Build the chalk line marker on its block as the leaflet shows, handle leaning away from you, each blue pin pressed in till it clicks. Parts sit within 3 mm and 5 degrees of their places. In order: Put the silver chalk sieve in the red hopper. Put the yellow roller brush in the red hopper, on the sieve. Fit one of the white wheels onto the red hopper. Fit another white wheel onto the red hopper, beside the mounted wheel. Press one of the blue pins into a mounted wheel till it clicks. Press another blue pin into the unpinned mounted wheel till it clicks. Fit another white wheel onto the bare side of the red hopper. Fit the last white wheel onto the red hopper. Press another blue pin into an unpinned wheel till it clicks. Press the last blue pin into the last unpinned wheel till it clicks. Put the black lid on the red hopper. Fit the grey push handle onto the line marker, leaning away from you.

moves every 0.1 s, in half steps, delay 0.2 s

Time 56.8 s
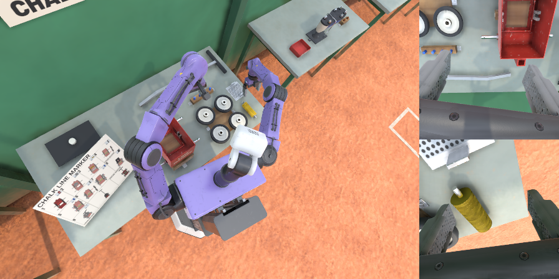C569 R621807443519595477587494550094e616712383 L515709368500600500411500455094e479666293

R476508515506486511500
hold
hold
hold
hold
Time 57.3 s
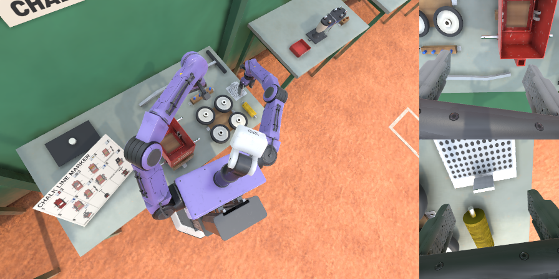C569 R613810448511598486578500562094e617715383 L515709368500600500411500455094e479666293

R498508498500500500461 L489504494500504498460
R495520497 L471512487502508498460
R491542496 L440524475503514493473
R491558496502500500500 L411536462504520489500
R493566497 L389544452506526487500e374522438
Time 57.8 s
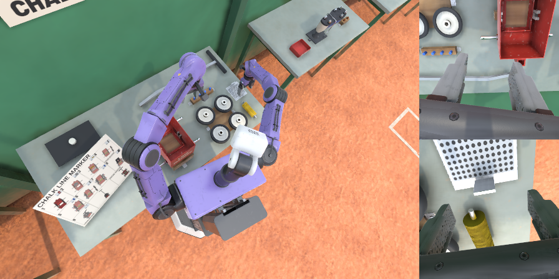C569 R613812448511598486578500562094e617716383 L513710367501600500410501457049e477666292

R496564499 L378550446505532485500e365536432
R498550500 L373552442505534485500e367550429
R500534500 L373552440503534485500e376560428
L373552440501532486500e387568428
R500506498500500500460 L373552440501532486500e399576429
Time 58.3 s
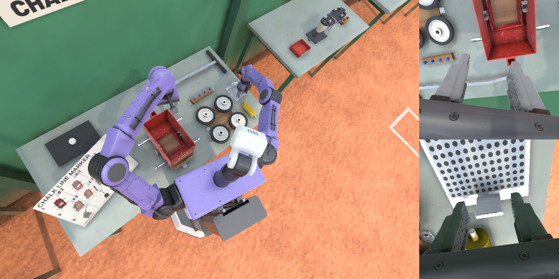C569 R612824448511598486578500562055e615723385 L491719358511599503404511475049e455670281

R500500500500500500460 L371554441501532484500e412580431
R500500500500500500460 L371554441501534484500e422582433
R500500500500500500490 L370554439499534484500e435580437
R500500500500500500490 L370552439497534486500e446578441
R500500500500500500490 L370552439497532486500
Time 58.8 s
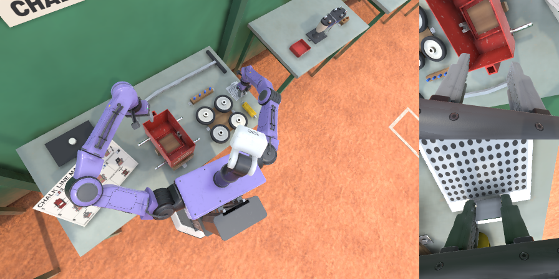C569 R612825448511598487578500562032e615725385 L465729346522597501403522498049e434685266

R500498500 L370552439497532484500
R500490500 L369552439495532485500
R500476498 L369552439495534485500
R493450493 L368552437495534487500
R485424485 L368552437495534487500e486540490
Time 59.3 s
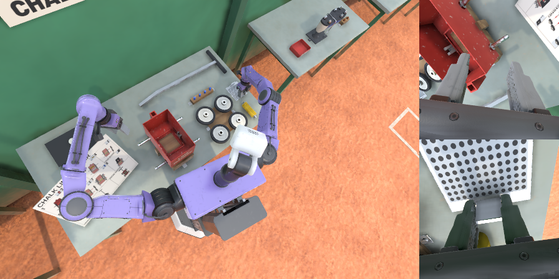C569 R612825447511598486578500563032e615725385 L440740334532594494407533519049e425700255

R470398471 L368552435493532487500
R455384456 L368552435493532485500
R442380442 L368550435492532487500
R433382433 L372548439492532487500
R427388424 L390540447492528491500
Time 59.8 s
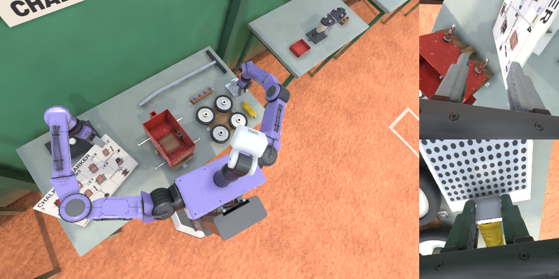C569 R607808443511599487578499563032e618711382 L414750322540590483418544537049e422707253

R422394419 L415532459495522493500e501496540
R417402414 L447518475497514496500
R412408411e491422451
R409414407e487428452 L489500496
R407420406e481434453
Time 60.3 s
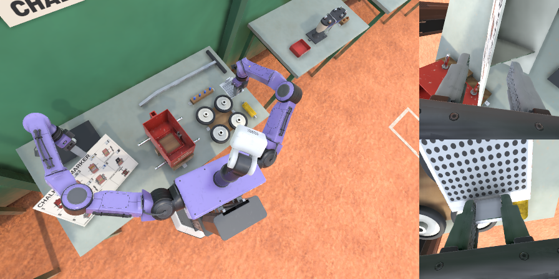C569 R592787428511599487578499563032e621692373 L396758313542586473428550548049e422708260

R402426402e482442457
R400432401e478448459
R398440399e473454462
R397446397e469458465
R395452396e463464468
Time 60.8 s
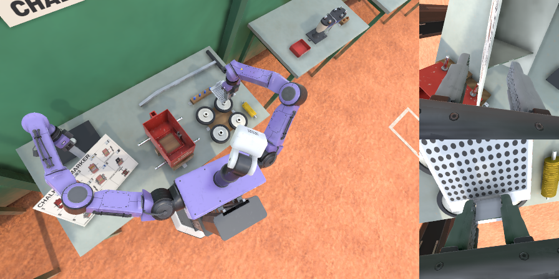C569 R573772410511599487578499563032e618679364 L395758313542587472428550548049e422708261

R395456394e460468471
R392462392e454472474
R392468392e449476477
R392474392e441478479
R392480390e435482480
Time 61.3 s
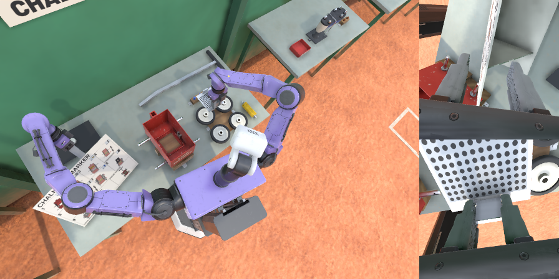C569 R552763389511598487578499563032e611671358 L395758313542587472428550548049e422708261

R390486390e429486481
R390492390e423492480
R388498391e417496481
R388504391e412502478
R390512390e409508481
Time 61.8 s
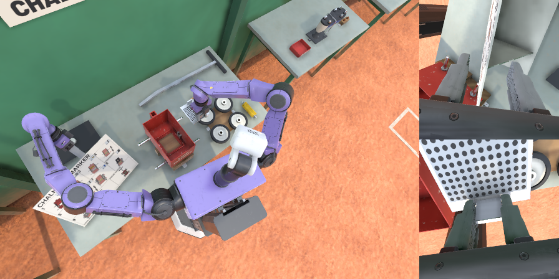C569 R531760368512598487578499563032e598668353 L395758313542587472428550548049e422708261

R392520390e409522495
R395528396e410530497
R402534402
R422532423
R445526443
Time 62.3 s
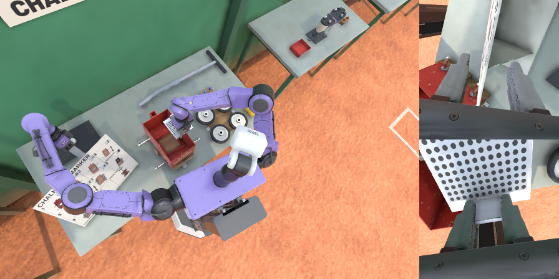C569 R510763348512598487578499563032e580670351 L395758313542587472428550548049e422708261

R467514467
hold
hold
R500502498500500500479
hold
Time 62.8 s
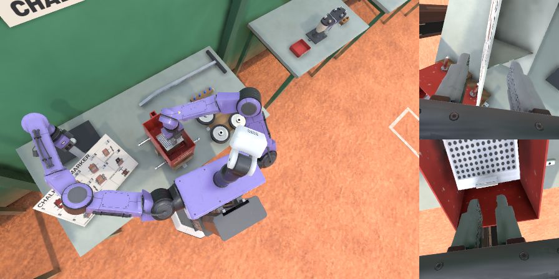C569 R501767339511599487578500562022e569674349 L395758313542587472428550548049e422708261

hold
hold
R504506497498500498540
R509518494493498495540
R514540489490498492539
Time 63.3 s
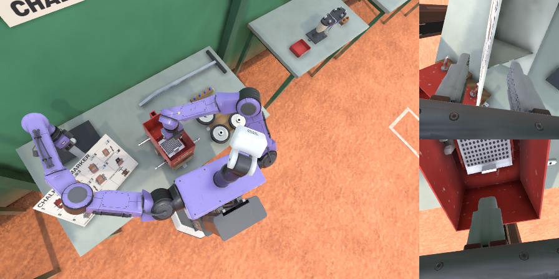C569 R501768338511599487578499562000e569674349 L395758313542587472428550548049e422708261

R516562487488496490500
R512582490490496492500
R509596492493498495500
R506600497e466560535
R502596498
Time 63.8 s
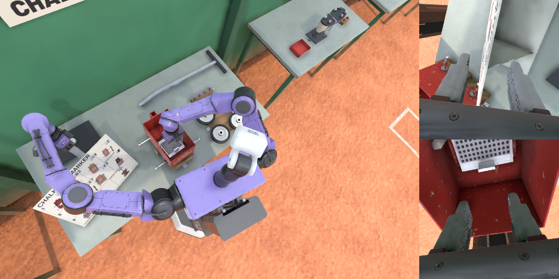C569 R503778336517597481577499564048e565679352 L395758313542587472428550548049e422708261

R502576500
R500554500
R500530500
R500514500500500500500
hold
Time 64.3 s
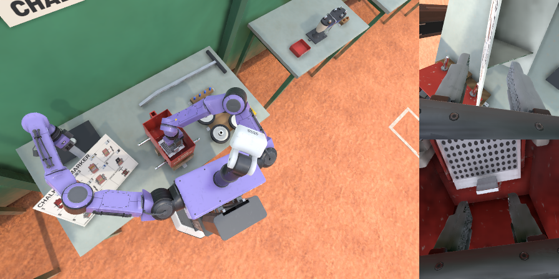C569 R503794336517596480577500564048e560689357 L395758313542587472428550548049e422708261

hold
hold
R500512500
R500526500
R502548500500500502500
R502562500e486544521
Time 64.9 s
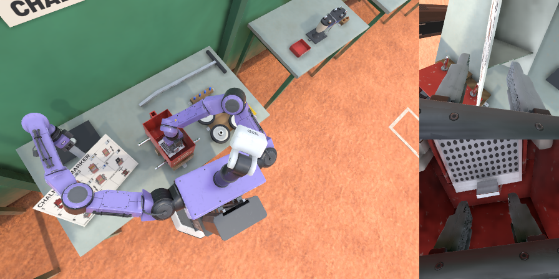C569 R503796336517596480577500564048e559690357 L395758313542587472428550548049e422708261

R502558498
R500542500
R500522500
R500510500
hold
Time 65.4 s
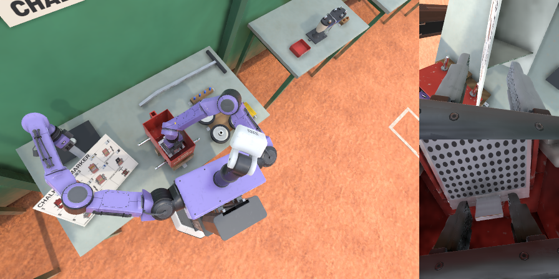C569 R503806336517596480577500564048e556697360 L395758313542587472428550548049e422708261

hold
hold
R500500500500500500460
R500498500500500500460
R500498500500500500460
R502498500500500500490
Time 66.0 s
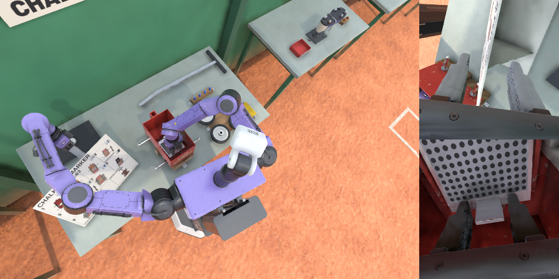C569 R503807336517597480577500564033e556698360 L395758313542587472428550548049e422708261

R500500500500500500490
R500500500500500500490
R500496500
R500490502
R497484505503500504500
R490478512507502507500
R485480515510502510500
R485486517512502510500
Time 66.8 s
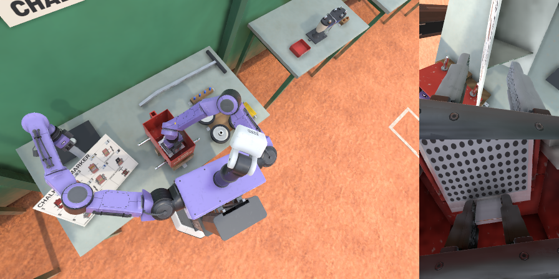C569 R503806336517597480577500564032e556697360 L395758313542587472428550548049e422708261

R488492512510502508500
R493498507
hold
hold
hold
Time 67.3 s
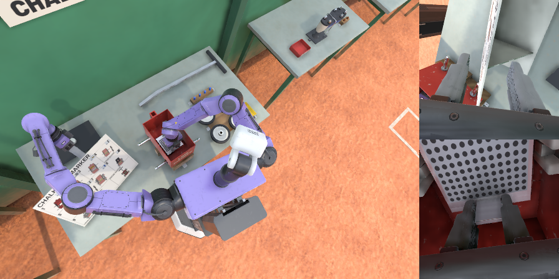C569 R501803339511598486578500563032e557694359 L395758313542587472428550548049e422708261

R500502500
R500506500502500500500
R500514500
R500522500
R500526500
R500526500
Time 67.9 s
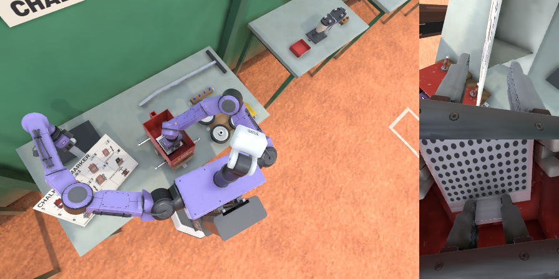C569 R501804339511598487578500563032e556694359 L395758313542587472428550548049e422708261

R500520500
R500514500
hold
hold
hold
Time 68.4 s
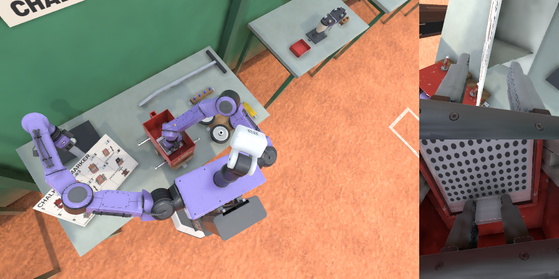C569 R501809339511598487578500563032e554697359 L395758313542587472428550548049e422708261

hold
R500502500500500498516 L504508497
L511518494
L520538486e495512474
R500498500 L527554481500502500500
R500486500 L528562478
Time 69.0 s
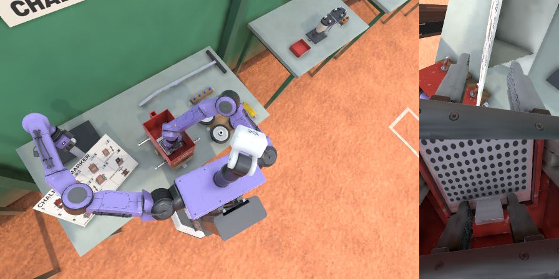C569 R501809339511598487578500563048e554698359 L396758313542587472428550548049e422708260

R502466500 L529558480
R500432500 L522544486
R500398500e537438489 L516530489
R500370500 L509516494
R504356501500500500522 L506506497500500500460
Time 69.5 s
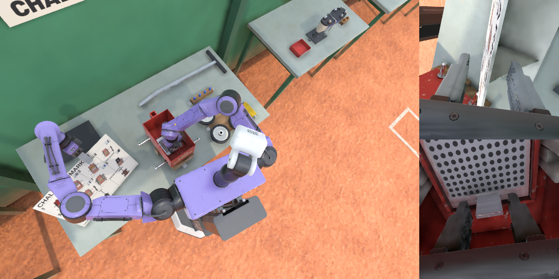C569 R501805339512598487578499563048e556695359 L401769309541587472429550549049e421713253

R516360509500500502500 L502502500500500500460
R533372522502500502500 L500500500500500500468
R561400541505500503500e593438499
R587426561507500503500e609444504
R608454575507500505500e622454508
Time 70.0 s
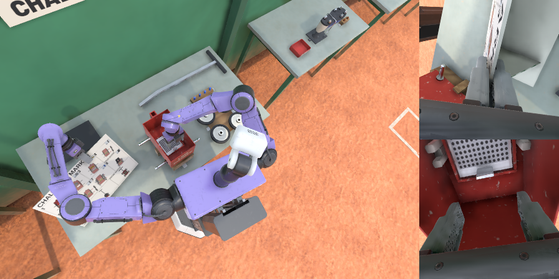C569 R502779340510599487578500563070e568681357 L402771308542587472429550549007e421714252

R619474583507500507500
R626492586509500506500
R628504588509500506500
R628514588509500504500 L495498495
R628522588509500506500e620504498 L488498490
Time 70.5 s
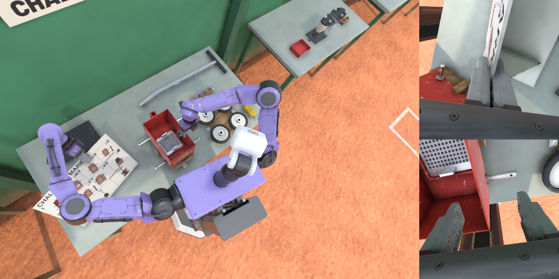C569 R522769354506600492578500563070e591672358 L402771308542587472429550549007e421714252

R626528588509498506500 L478496480
R626534586509498506500 L471496475
R626538584509500506500 L469496473
R626542584509500504500e601526483 L473498477
R624546585511500506500e594528480 L483498485
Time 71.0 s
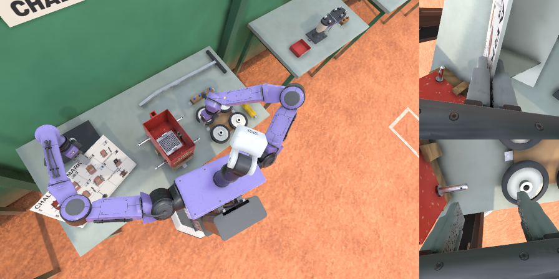C569 R546772372501600498578501563070e616673359 L399771306542587472429550549007e421714251

R624548585511500506500e585530478 L491498494498500500540
R622552585511500506500 L497498496498500500540
R623554583509500506500 L500500500498500500529
R622558585509500504500 L500500500
R621560583509500504500e544526486 L498498500
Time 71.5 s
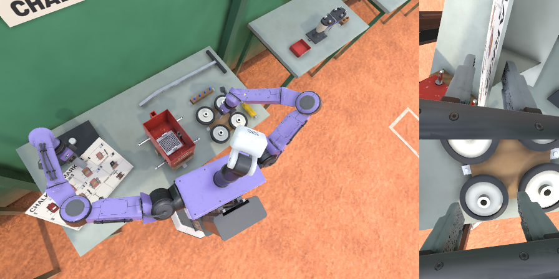C569 R570781388495600505578501563070e636679355 L395771303542586472429550549047e421714251

R619562583511500504500e527516491 L494488503
R621564581511500506500e518516497 L487474508
R619566581511500506500e511518506 L477446517
R619568581511500506500e505522515 L468420524
R617570580511500506500e504528524 L468400524e518432564
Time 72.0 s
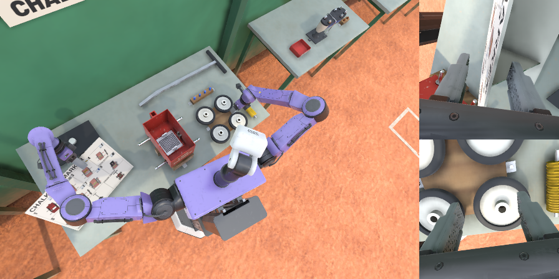C569 R593792404490599511577501563070e646686353 L395770303542586472429550548050e421714252

R610568575511500506500e511540526 L473394521e529418568
R593560562e513542524 L482408512e531424555
R574546547507500503500e515540517 L491428506e528440540
R546528528 L496458501e518466521
Le510482510
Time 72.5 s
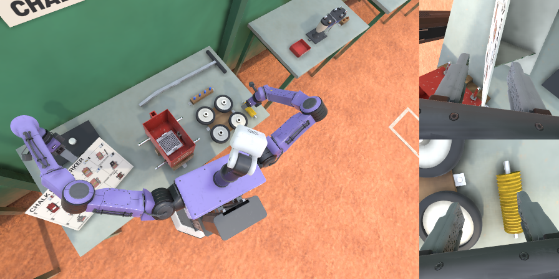C569 R615806419485597517577501564070e648692356 L389752308542586472429551549050e425701263

hold
hold
hold
hold
R500512502
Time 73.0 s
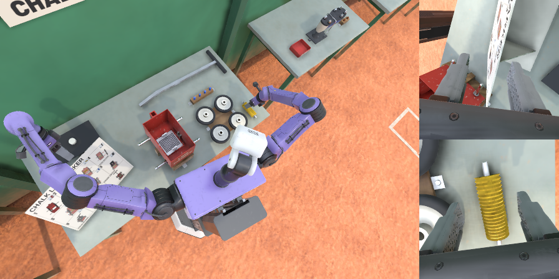C569 R620809423485597518577500564070e650696358 L389747308542586472428550549050e427697266

R500526502
R498548502
R500564502
R500570500
R502566500
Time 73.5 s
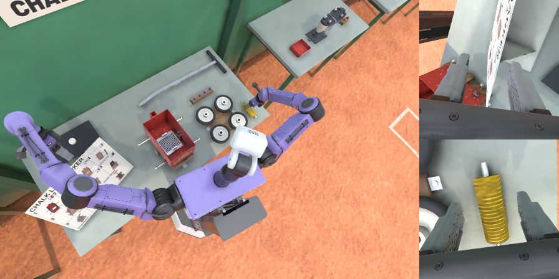C569 R620812423485597518577500564070e649698359 L389747308542586472429550549050e427697266

R500550500
R500534500
hold
hold
hold
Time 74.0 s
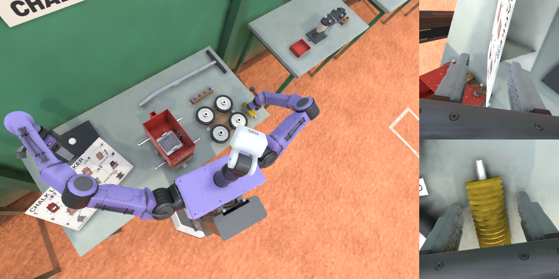C569 R620824423485597518577500564070e649706364 L389747308541586472428550549050e427697266

hold
R500500500500500500460
R500500500500500500460
R500500500500500500460
R500500500500500500490
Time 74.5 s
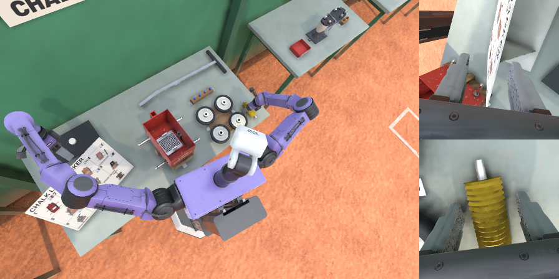C569 R620825423485597519577500564055e649707364 L389747308542586472428550549050e427697266

R500500500500500500490
R500500500500500500490
R500494500
R500484500
R493464497500498500500
R484440491500494500500
R463418478500484500500e491436473
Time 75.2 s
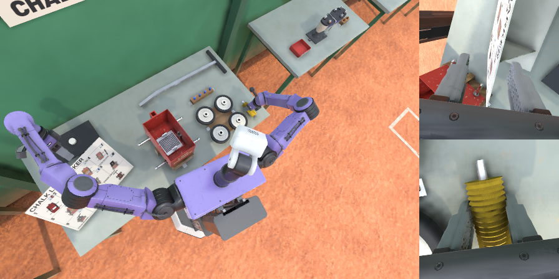C569 R620824423485597519577500564042e649706364 L389747308542586472428550548050e427697266

R443402466500474500500
R420398452500466500500
R404400445500462500500
R395404438500460500500
R390410435498458500500
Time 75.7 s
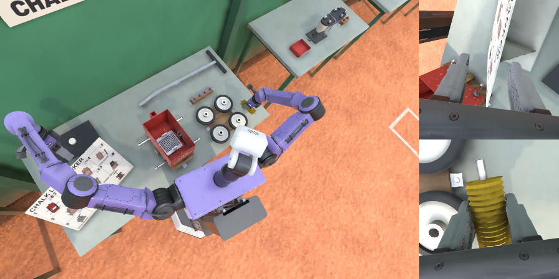C569 R611807418482597517568499574042e648695359 L389747308542586472428550548050e427697266

R385416432498458500500e472446471
R383420430498458500500e459444477
R381426429500458500500e448442481
R378430427500458500500e448450485
R376434426500456500500e455462490
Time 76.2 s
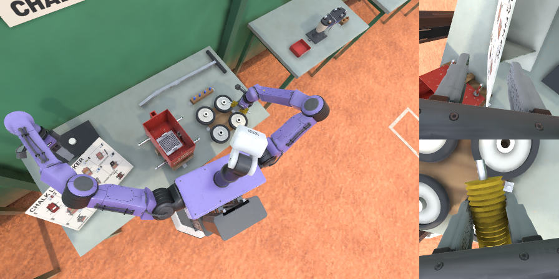C569 R589790405479597511545499589042e643682352 L389747308541586472428550549050e427697266

R374438426498456500500e461474497
R374440424498456500500e460480505
R372444424498458500500e456484512 L500498500
R369448423498458502500e448486518
R369452423498458502500e441488521
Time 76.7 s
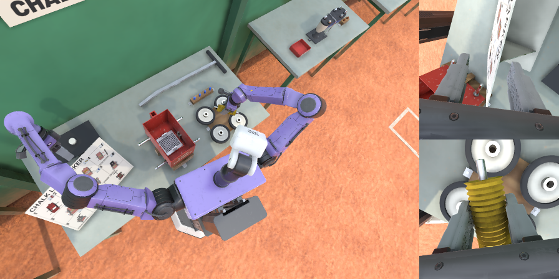C569 R565778391477597505517499598042e633674350 L389747308541586472428550549050e427697266

R367456421498458502500e431490525
R367460421498458502500e422492527
R367466421498456502500e413494526
R365470420498458502500
R365476420498456502500
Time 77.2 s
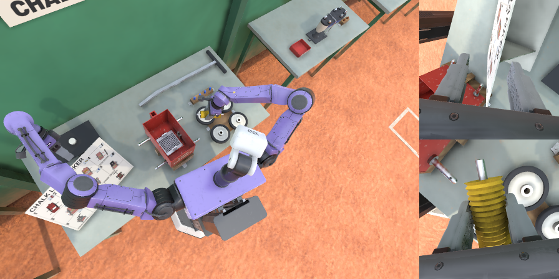C569 R539769376477597498489499599042e621671353 L389747308541586472428550549050e427697266

R362482418498458502500
R362490418498458502500e383514518
R362498418498458502500e378518511
R367508419498458502500e375526505
R371518422498458502500e377536505
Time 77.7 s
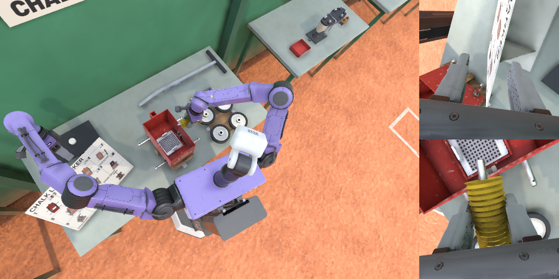C569 R513765361479597491461500592042e601671358 L389747308541586472428550549050e427697266

R389524431498464502500e391540502
R413524447498472502500e413536500
R442518464498482502500
R470510481
hold
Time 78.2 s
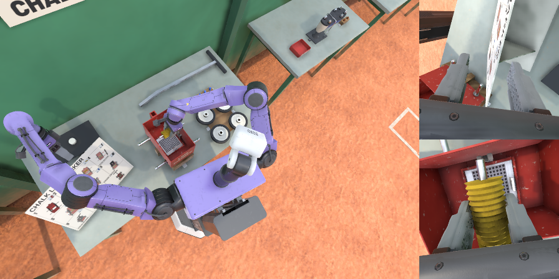C569 R491769348482597486440500580042e578677358 L388747308542586472429550549050e427697266

hold
hold
hold
R498514498
R500532498
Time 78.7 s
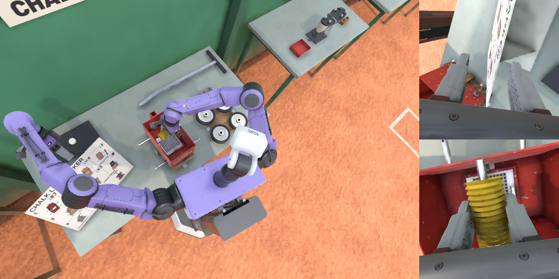C569 R489770346481597485438500578042e574679358 L389747308542586472428550549050e427697266

R500568498
R502598498
R500624498e452550515
R502632498e447556512
R500622498e451554509
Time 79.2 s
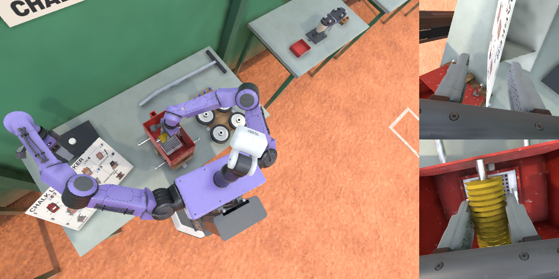C569 R488781346482597485438500578042e571682360 L389747308541586472428550549050e427697266

R502602500e459550508
R502578500e469540506
R502558500e476530502
R502540500500498500500e484522501
R500526502500500500500e488514500
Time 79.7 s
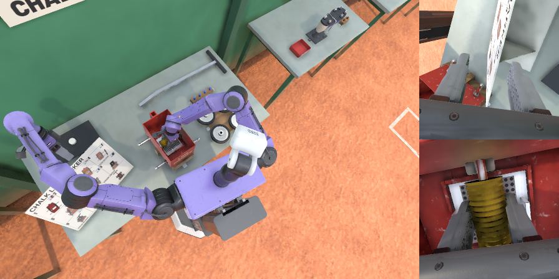C569 R488802346481597485438500578043e562693362 L389747308542586472428550549050e427697266

R500514500
hold
hold
hold
hold
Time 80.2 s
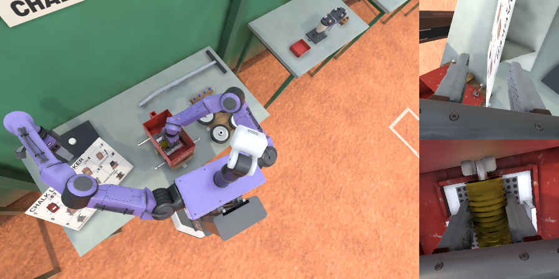C569 R488807346482597485437500578042e559696362 L389747308542586472428550549050e427697266

R500502500500500500512
hold
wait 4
R500490500
R500476500
R500448500
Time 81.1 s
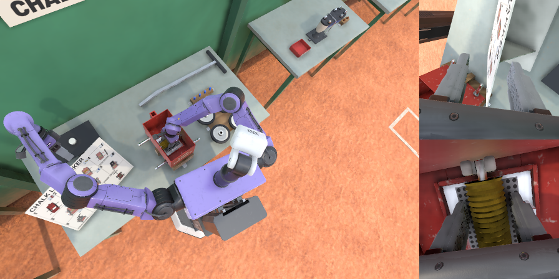C569 R488807346482597485437500578054e559696362 L389747308542586472429550549050e427697266

R500414500
R500382500e549440491
R502362500e556434485
R502352500e558434483
R500352500e557440481
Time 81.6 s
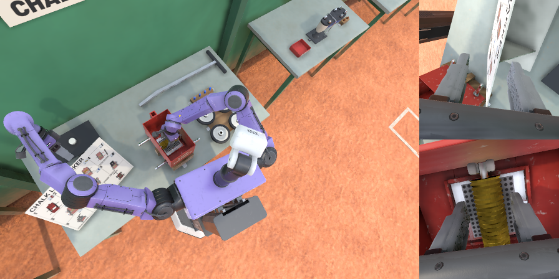C569 R488796346482597485437500578054e564690362 L389747308542586472429550549050e427697266

R500366500e550450483
R500390500e537464483
R500424500e524476487
R500458500
hold
